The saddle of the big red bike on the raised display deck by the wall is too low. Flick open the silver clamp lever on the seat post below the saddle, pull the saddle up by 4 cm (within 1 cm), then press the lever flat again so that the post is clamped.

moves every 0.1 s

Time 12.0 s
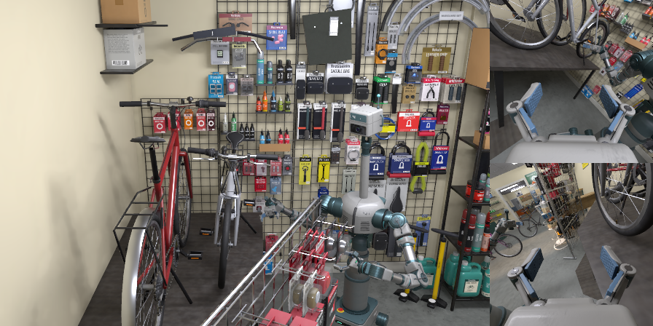C520 R540828902488507401405527514096e616863966 L624827778428507569562461568096e731856769

R501498500 L501499500
R502497500 L501497500
R502494500e499497499 L502493501e500495500
R502489501e499493498 L502489501e500489501
R502485501e498489498 L502485501e500484501
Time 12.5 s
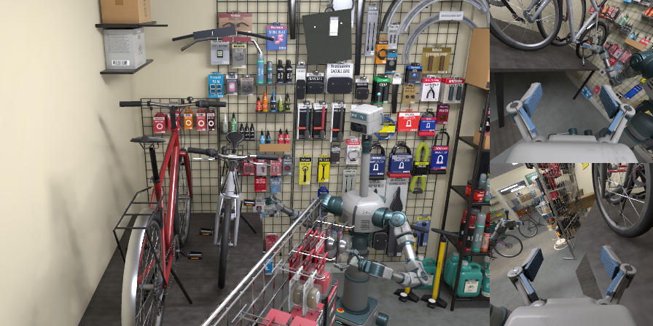C520 R540824903488507401405527514096e615862966 L624824778428507569562461568096e731854769

R501481501e498485499 L502481501e499481501
R501478500e498482500 L502478500e499478501
R501474500e497480500 L501475500e499476500
R502473500e496480501 L501473500e499475500
R502475500e498480500 L501476500e499477500
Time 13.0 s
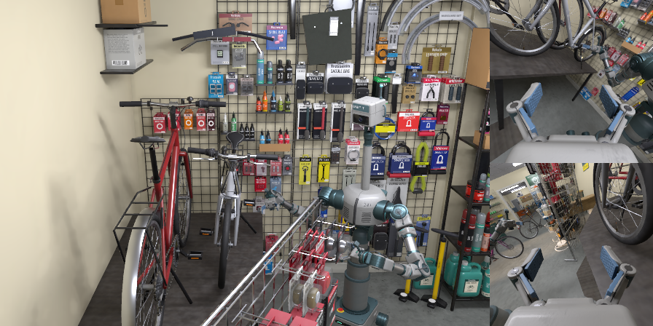C520 R540813903488507401405527513096e614852966 L624812779428507569562461568096e731841769

R501477500e498481500 L502478500e499478501
R501479500e499481500 L502479500e499479502
R501479500e500481500 L501479500e499479502
R502478501e499481500 L501479500e499478501
R502478501e499481499 L502479500e500479501
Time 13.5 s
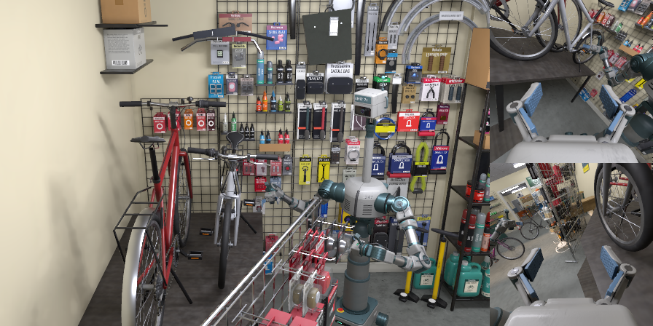C520 R540802903488507401405527513096e614841966 L624801779428507569562461568096e731830770

R501478500e499480500 L502478500e500479501
R501478500e499480500 L501479500e499479501
R501477500e499480500 L501478501e499479500
R502478500e499481499 L502479501e499479501
R502479500e500481499 L502480500e500479501
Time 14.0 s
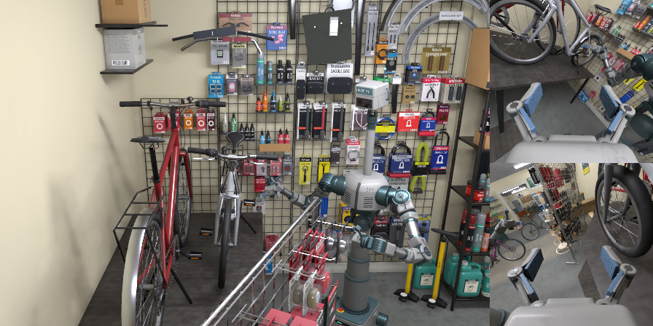C520 R540791903488507401405527514096e613830966 L624790779428507569562461568096e731818771

R502478500e500480499 L502479500e499479500
R501478500e500480500 L501478500e499479500
R501478500e499480500 L501478500e499479500
R501479500e500481499 L502479500e500480500
R502479500e500481499 L502479500e500480500
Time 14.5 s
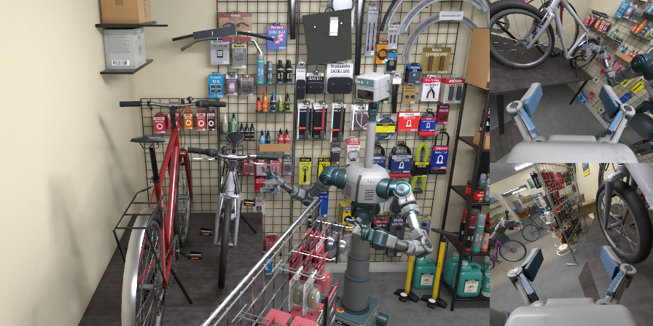C520 R540779902488507401405527514096e613820966 L624778778428507569562461568096e731806771

R502479501e500481499 L502479500e499480500
R502478501e500480499 L502479501e499480500
R501478500e499480500 L501478501e499479500
R502478500e499480500 L501478500e499479500
R502479500e500480499 L502479500e500480500
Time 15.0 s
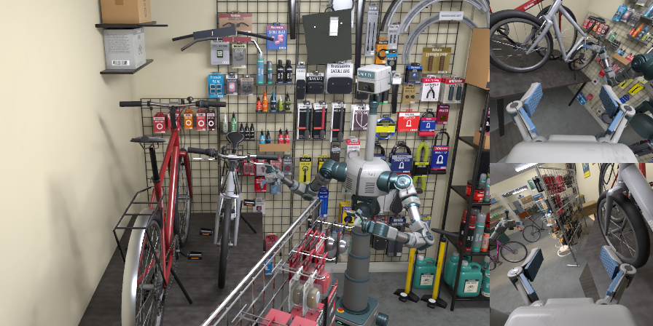C520 R540768902488507401405527514096e613809966 L624767778428507569562461568096e731795771

R502478500e499480499 L502478500e500479500
R502478500e499480499 L502479500e500479500
R502479501e500480499 L502480500e500480500
R501483501e501482498 L502483500e500481501
R501487500e501486498 L502487500e500485502
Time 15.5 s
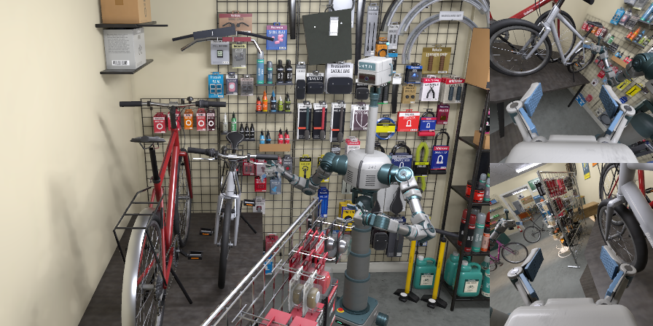C520 R540759903488507401405527514096e613798965 L624758778428507569562461568096e732784771

R502491500e500491498 L502492501e499491501
L501496501
hold
hold
hold
hold
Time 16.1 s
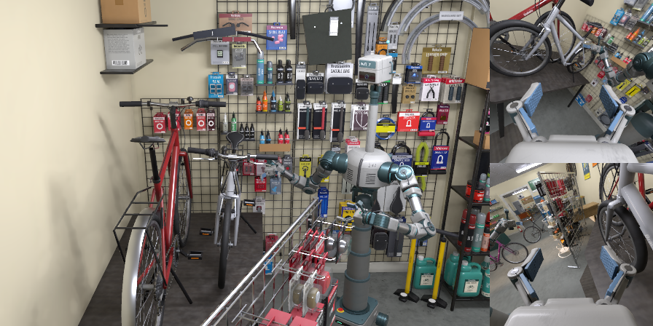C520 R540757902488507401405527514096e614796965 L624756778428507569562461568096e732782771

L505500498497498498460
L509503495493495496460
L512506492490493493460
L515507490488492491460
L517507488487491491469
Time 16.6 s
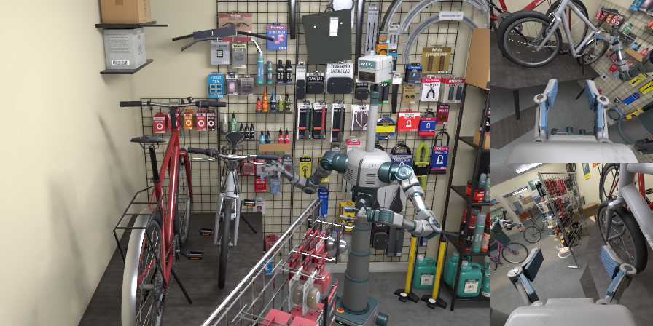C520 R540757902488507401405527513096e614796965 L628759775423523560551466579040e740777769

L518507486486490491500
L520506485486490490500
L522504484487491490500
L523503482487491490500
L524502480486491490500
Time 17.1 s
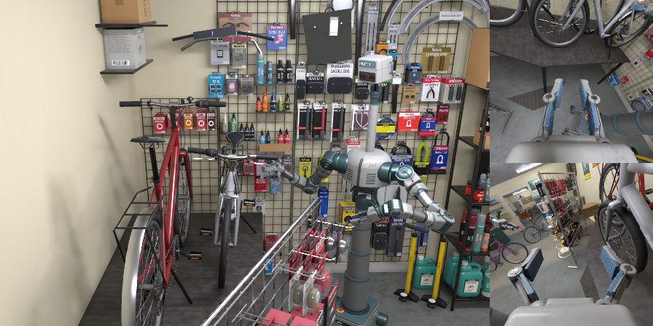C520 R540757902488507401405527514096e614796965 L637763767421547539533479592030e753766767

L526500477486491491500
L527498474487490491500
L528497472487490490500
L529495471487491490500
L531492468487491490500
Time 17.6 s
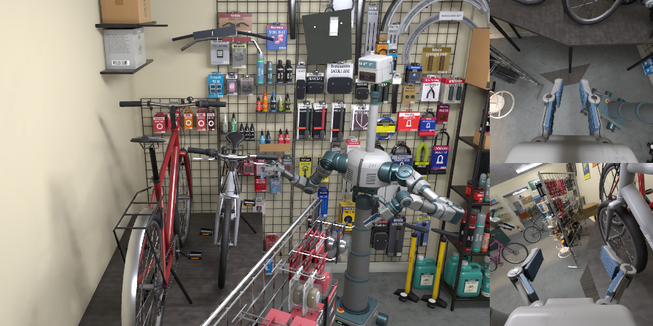C520 R540757902488507401405527514096e614796965 L652763752427568507512502599030e764755767

L533488466486490490500
L534486466486490490500
L535486467486491490500
L538483469487491491500
L541479472487490491500
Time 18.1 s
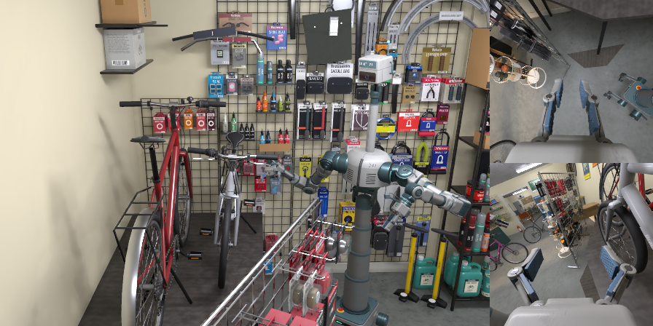C520 R540757902488507401405527514096e614796965 L670756733441578476497527596030e772745769

L542477474486490490500
R501498501 L543475475486490490500
L544474478487490490500
L546472482487490490500
L546470485487491490500
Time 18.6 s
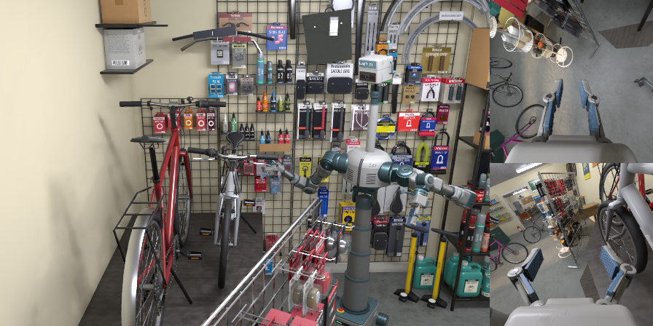C520 R540757902488507401405527514096e613796965 L693743719462576448486551585030e780737774

L546469487487491491500
L546469490487491491500
L546468493487491490500
L546466497487491490500
L545466499487490491500
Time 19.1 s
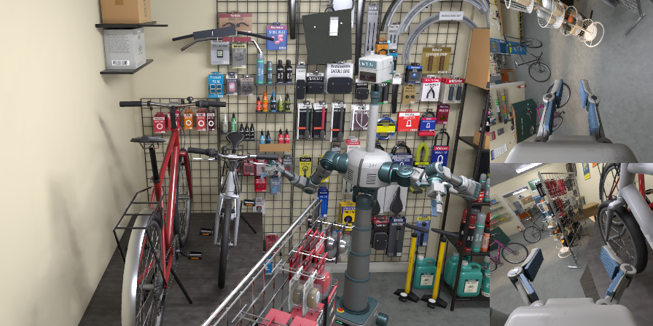C520 R540757902488507401405527514096e613796965 L718726713485565425484573567030e790729783

L545465501487490491500
L545464503487491490500
L544464507487491490500
L542465510487491491500e515491524
L537468511489492492500e511491521
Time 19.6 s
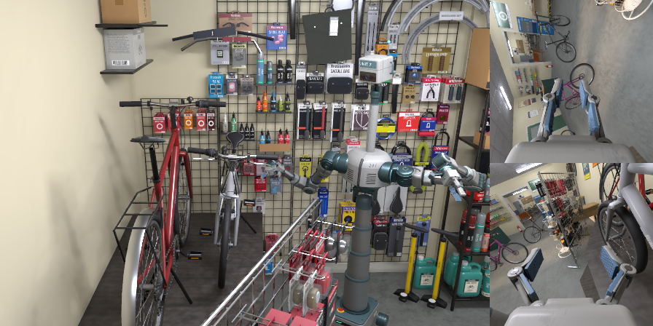C520 R540757902488507401405527514096e613796965 L740709714507547412488588546030e799723795

L531472510490493493500e510492520
L523479507493494495500
L516485505495496496500
L508492502497498498500
L503497501
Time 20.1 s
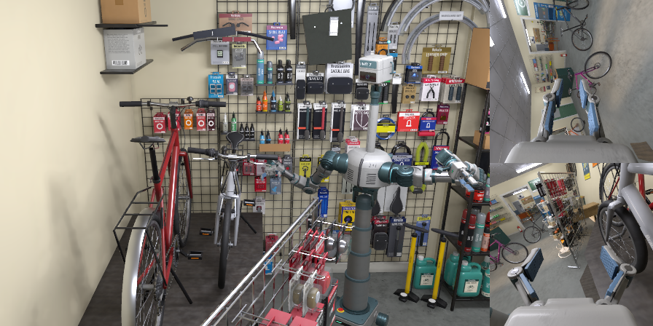C520 R540757902488507401405527514096e613796965 L754698718520533408492595532030e802720803

hold
hold
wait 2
L499498501
L499497501
hold
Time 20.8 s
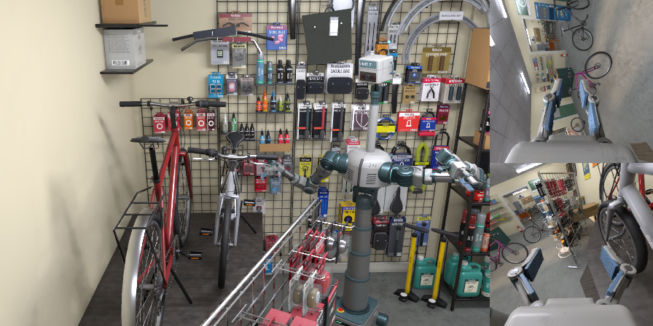C520 R540757902488507401405527514096e613796965 L753698718520532408492595532030e802720802

hold
L501499501
hold
B501500498
B503501494
B505503488
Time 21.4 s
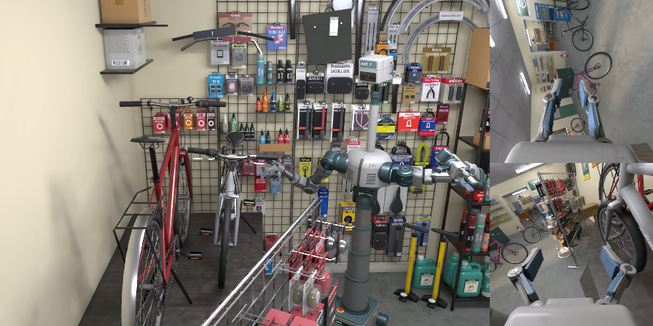C520 R540757903487507401405527514096e614796965 L753698718520532408492595532030e801720801

B508504481
B512505474
B515506468
B518507462
B520508456
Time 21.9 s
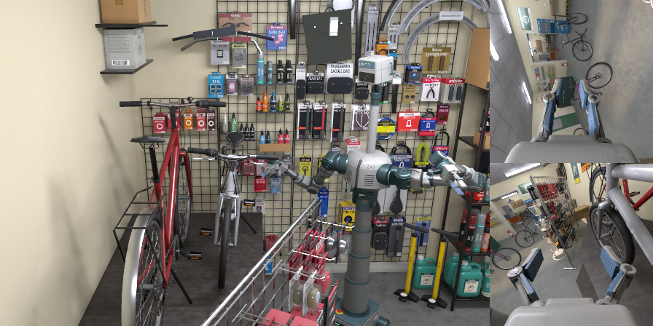C520 R541757911477507403407527524096e621796964 L733697704510532406496595532030e791720782

B523509450
B526510445
B528510440
B530511435
B531512431
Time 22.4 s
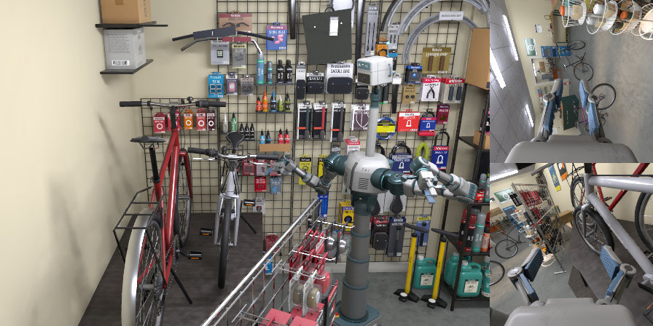C520 R546756924459507409413527541096e636796961 L695698684492533406502595533030e762720746

B533513427
B535513424
B537513422
B538513419
B539514417
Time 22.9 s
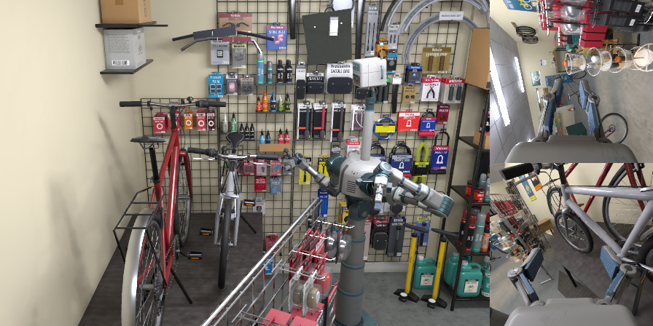C520 R558756943433507427430526567096e654796952 L625698669463533413512595530030e713720710

B539514416
B539514416
B539514415
B539514416
B539513416
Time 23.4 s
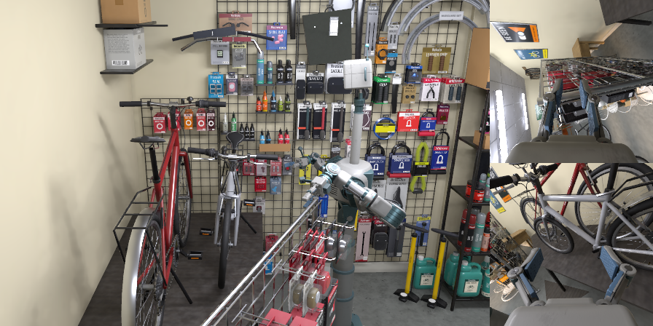C520 R576756958413507452455526585096e670796936 L553698677437533429521594525030e649720688

B538513418
B537513420
B536513423
B534513426
B533512429
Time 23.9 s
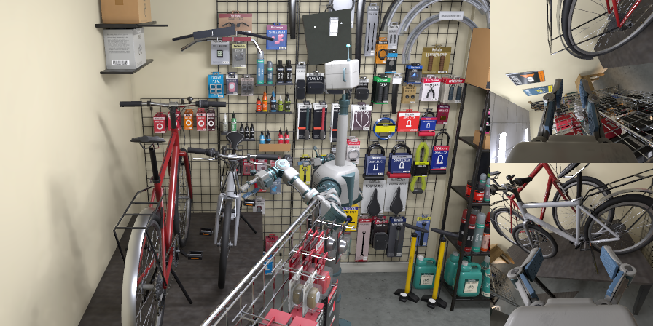C520 R595757967403507477480527594096e679796918 L496698702421533449527594518030e586720687

B531512432
B529511437
B527510442
B524509447
B521509452
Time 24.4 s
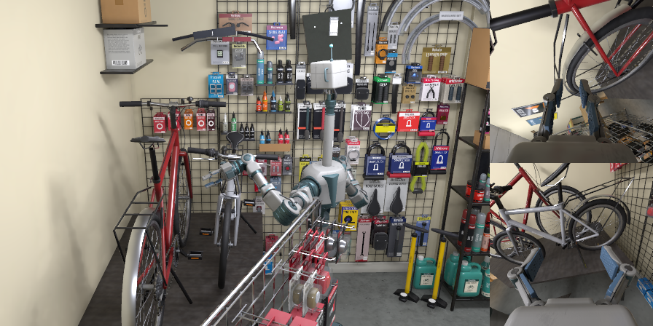C520 R612756969400507501503527596096e683796902 L453698736411533469531594511030e539720699

B519508458
B517507464
B514505470
B511504477
B507503484
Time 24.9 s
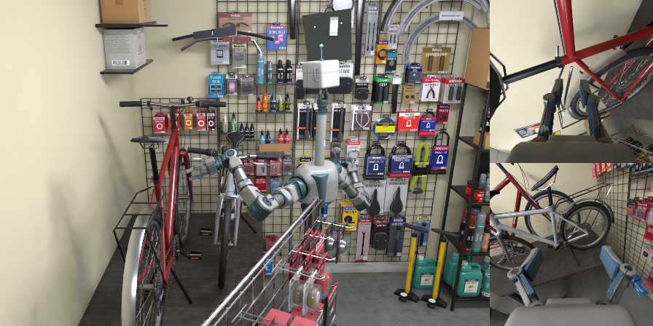C520 R623757969401507516517527595096e683796893 L431698762407533483532594507030e514720710

B504502490
hold
hold
hold
hold
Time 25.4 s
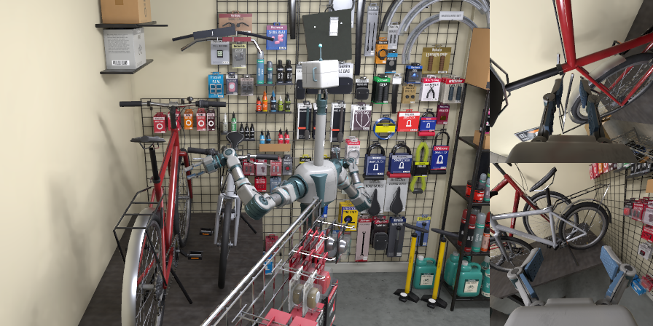C520 R625757968402507517519527595096e683796892 L429698765407533484532595506030e511720712

hold
hold
L499499499500500500470
L489498499500499499500
L476497499500498498500
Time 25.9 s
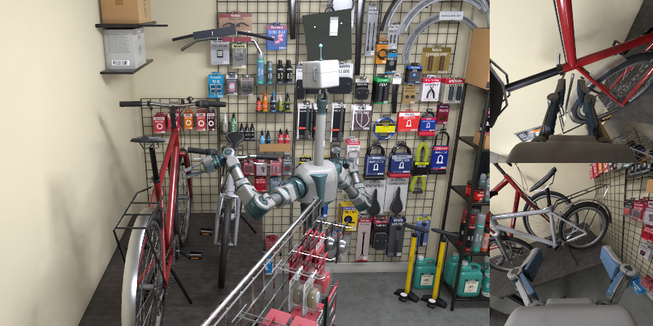C520 R625757968402507517519527595096e683796892 L429698765407533484532595506020e509720713

L462497498501498497500
L452497498501497496500
L449497497501497496500
L450498497501497496500
L459499497500497497500
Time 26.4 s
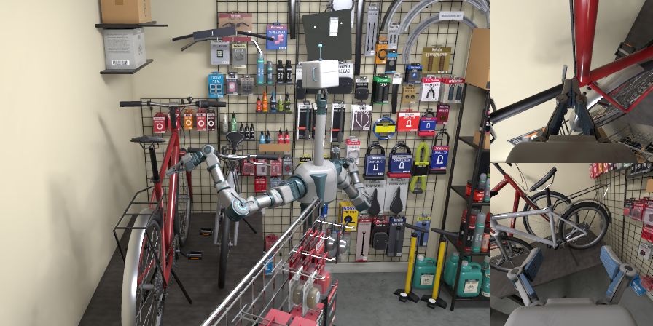C520 R625757969402507517519527595096e683796892 L405697764410540481539592509000e487732732

L469500497
L478501495
L483503495500499501500
L487502496500496501500
L489501498500494501500
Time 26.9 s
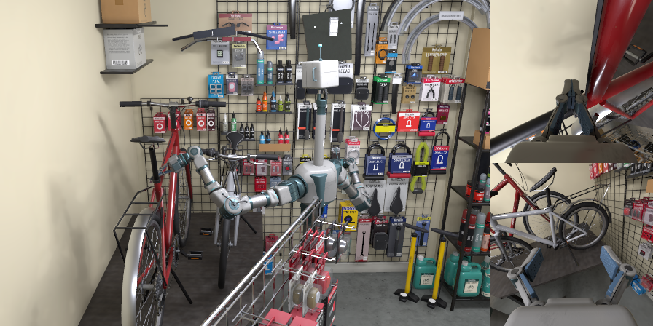C520 R625757968402507517519527595096e683796892 L390699762413543477541590511000e480734742

L486500498500491501500e491495513
L481502497500489500500e490492516
Re500500499 L477503494500487500500e490489519
L474504491500485500500e492483519
L475505488500484500500e494476516
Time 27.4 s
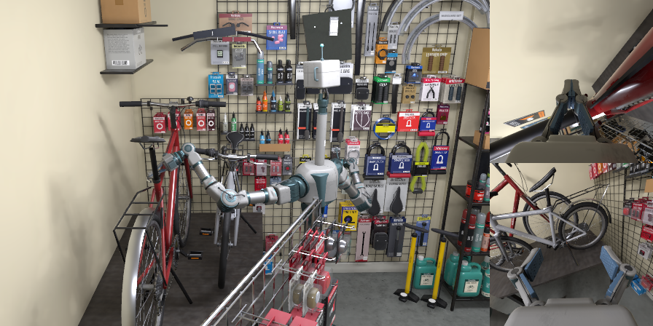C520 R626757969402506517519527595096e683796892 L382698762420543458538591519000e475728751

L480504485500483500500e496471515
L484503482500483501500e495474518
L487501481500483501500e495474522
L489501479500483501500e496476525
L491501477499484502500e495479527
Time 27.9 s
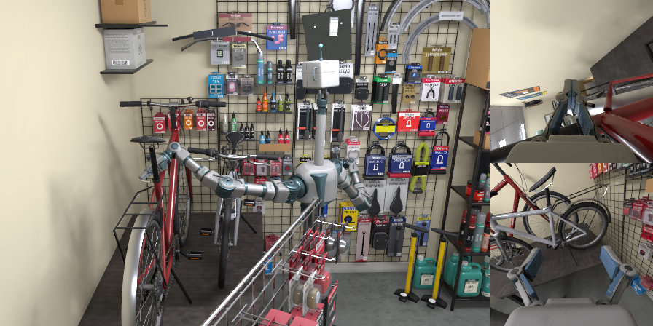C520 R625757969402507517519527595096e683796892 L374699756437542435530591529000e473714763

L494501477499486502500e496483527
L497501479500488501500e498486528
L500501484500493501500
hold
L501499496500500500500
